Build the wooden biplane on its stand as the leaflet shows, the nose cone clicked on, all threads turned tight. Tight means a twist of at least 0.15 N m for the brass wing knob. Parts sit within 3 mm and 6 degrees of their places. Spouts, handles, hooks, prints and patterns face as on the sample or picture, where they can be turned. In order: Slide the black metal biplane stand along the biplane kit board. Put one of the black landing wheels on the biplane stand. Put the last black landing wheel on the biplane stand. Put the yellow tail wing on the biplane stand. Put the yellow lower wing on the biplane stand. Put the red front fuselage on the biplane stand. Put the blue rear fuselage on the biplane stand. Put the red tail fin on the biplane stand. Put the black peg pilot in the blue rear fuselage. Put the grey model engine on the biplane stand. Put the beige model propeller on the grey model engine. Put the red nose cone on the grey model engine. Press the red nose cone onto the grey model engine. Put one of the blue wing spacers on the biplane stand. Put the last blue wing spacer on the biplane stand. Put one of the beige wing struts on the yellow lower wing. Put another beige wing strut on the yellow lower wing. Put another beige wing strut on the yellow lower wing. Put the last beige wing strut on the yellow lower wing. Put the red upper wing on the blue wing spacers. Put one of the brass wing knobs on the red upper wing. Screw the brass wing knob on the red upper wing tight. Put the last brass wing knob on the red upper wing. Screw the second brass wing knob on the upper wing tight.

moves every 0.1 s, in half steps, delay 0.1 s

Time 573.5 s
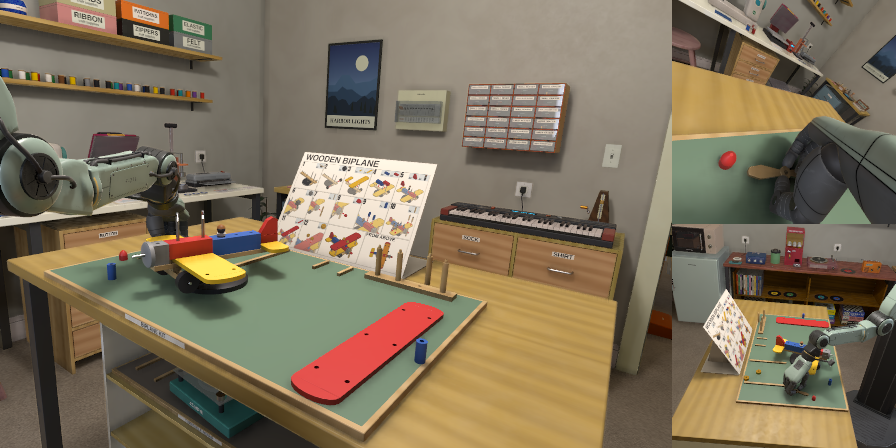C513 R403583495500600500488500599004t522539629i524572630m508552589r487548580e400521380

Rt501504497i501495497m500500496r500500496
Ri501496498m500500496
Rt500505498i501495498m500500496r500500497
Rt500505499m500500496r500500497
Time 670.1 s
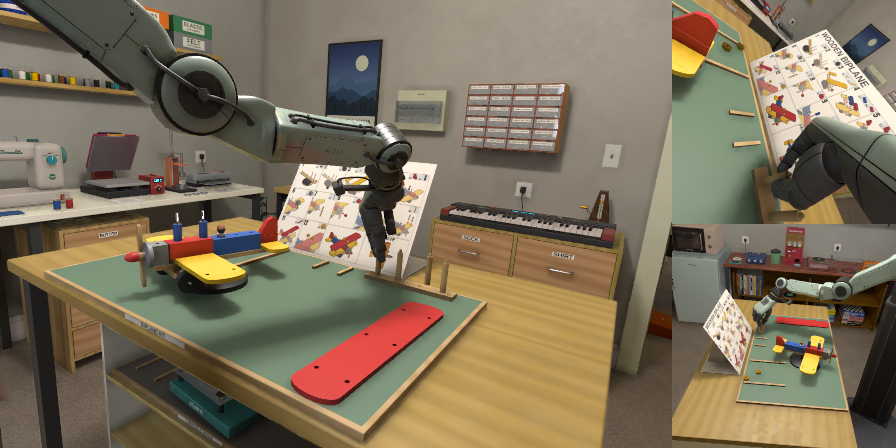C513 R529566472521598502489500599000t519541649i521569651m508552590r486549580e453494397

Rt501508497i501492497m500500496r500500496
Rt501512496i502490496
Rm500500496r500500496
Rt501511497i502489496m500500496r500500497
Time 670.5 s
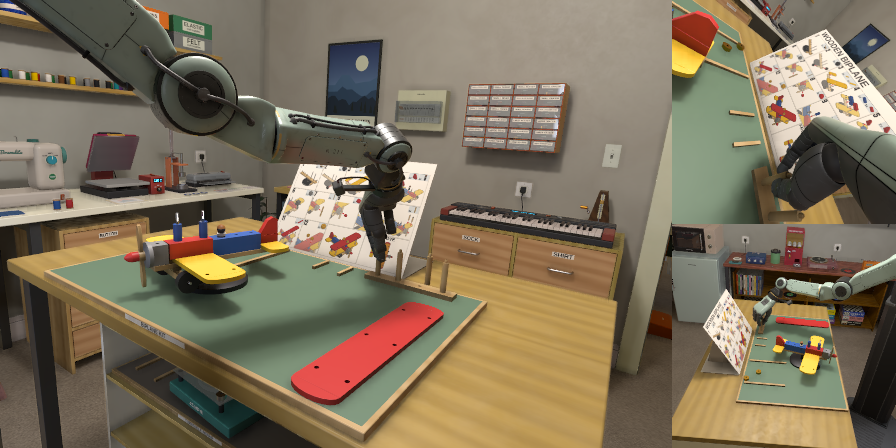C513 R529566472521598502489500599000t520542648i522568650m508552586r486549576e453494397

Rm500500496r500500497
Rm500500496r500501497
hold
R500498500m500500496r500501497
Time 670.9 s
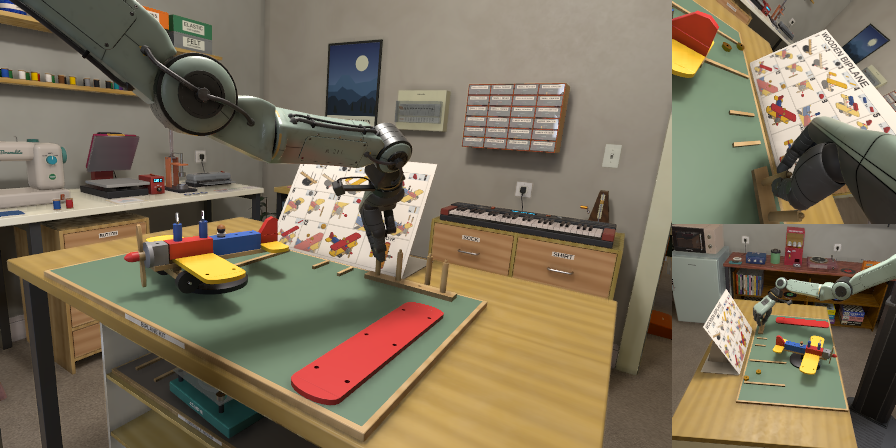C513 R529566472521598502489500599000t520543648i522568650m508552581r486549572e453494397

R500486500
R498472500m500501497r500501497
R484464499
R468460496500502500500
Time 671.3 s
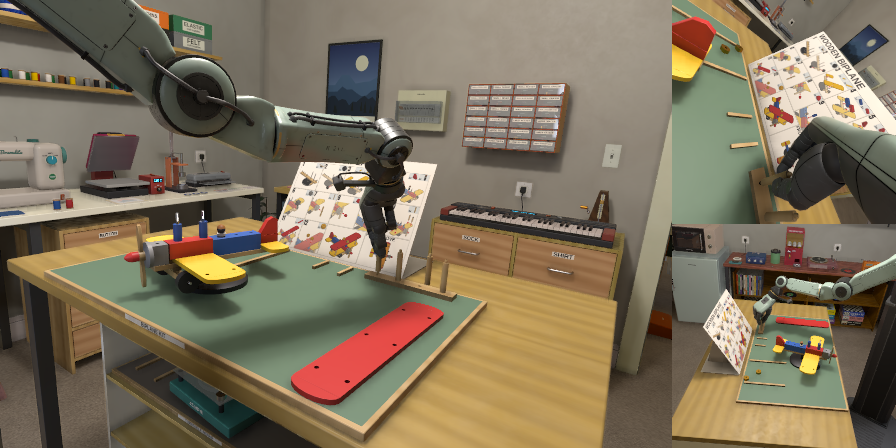C513 R529562472521598502489500599000t520543648i522568650m508553577r486551568e451497396

R458460494498502500500
R444462496498502500500
R434464496498502500500
R424468494496502499500
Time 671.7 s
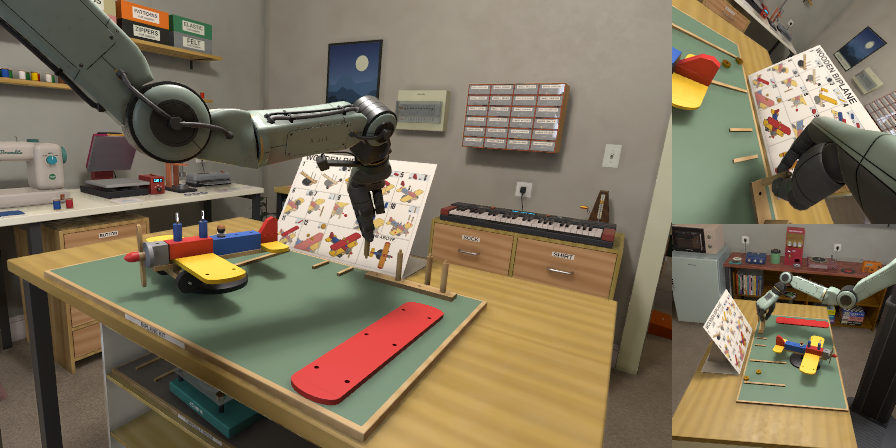C513 R518553471522598501491501600000t520543648i522568650m508553577r486551568e440507393

R412468494496500499500
R402468492496500499500
R398468493496500499500
R393472494
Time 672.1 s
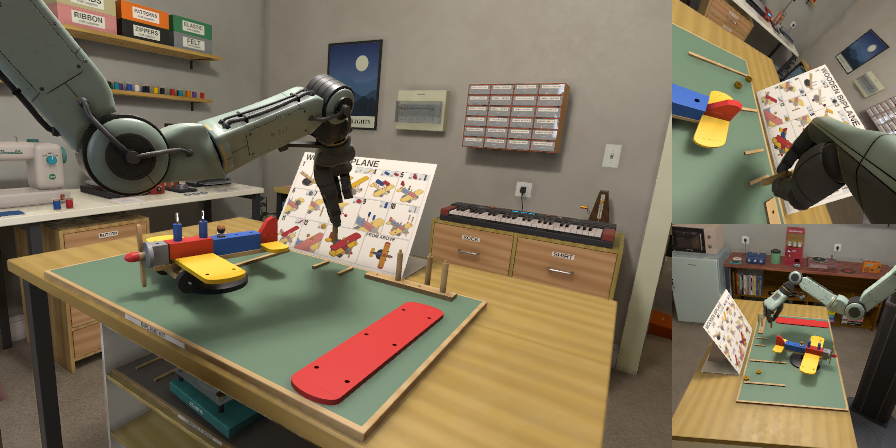C513 R498546469524597499492503600000t520543648i522568650m508553577r486551568e427517389

R391476494496498499500
R389478495
R389480495496498501500
R389482495
